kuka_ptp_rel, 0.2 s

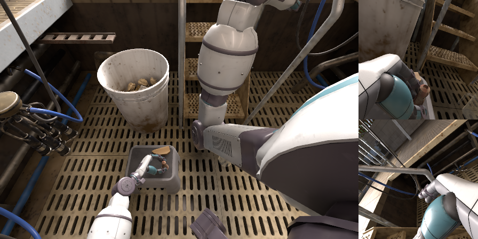R joints 71 12 31 140 123 103 -89, 480 -660 956, 59 -74 -33, -81 -56 -19, 119, tips 21 -14 152, 30 130 154, 6 130 155. L joints 50 18 -50 84 74 -36 -5, 514 -176 270, -43 -63 -64, -83 56 0, 24, tips 21 -33 153, 30 -76 154, 6 -78 154. Torso joints 185. Camera 261 -51 1111, 40 -40 -82, -71 -71 0

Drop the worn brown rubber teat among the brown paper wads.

L: PTP_REL {A1 0.05, A2 0.14, A3 0.03, A4 0.72, A5 -0.70, A6 -0.23, A7 1.01}
L: GRIP(8.3)
L: SET_thumb({thumb_x 0.7, thumb_y -1.8, thumb_z -0.3})
L: SET_index({index_x 0.1, index_y 1.7, index_z -0.4})
L: SET_middle({middle_x -0.1, middle_y 2.4, middle_z -0.1})
